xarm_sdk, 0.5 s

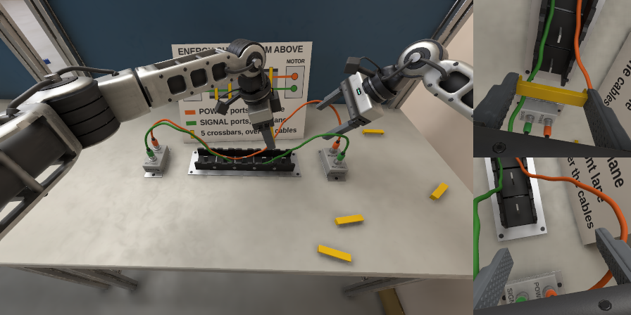R 529 -234 157, 22 49 -84, 97 -2 25, 87. L 501 -87 131, -1 -34 -94, 100 -3 0, 68. Base. Head 0 50. Camera 117 0 492, 64 0 -77, 0 -100 0
right.set_servo_cartesian([528.8, -234.2, 156.6, 163.7, -28.9, 97.1])
right.set_gripper_position(670)
left.set_servo_cartesian([500.9, -87.4, 131.2, 179.9, 20.0, 88.5])
left.set_gripper_position(527)
base.move(0.0, 0.0, 0.0)
head.move(0.1, 49.9)

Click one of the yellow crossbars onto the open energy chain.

right.set_servo_cartesian([512.0, -231.1, 142.7, 175.7, -30.1, 91.1])
right.set_gripper_position(305)
left.set_servo_cartesian([500.9, -87.4, 131.3, 179.9, 20.0, 88.5])
left.set_gripper_position(450)
base.move(-0.1, 0.0, 0.0)
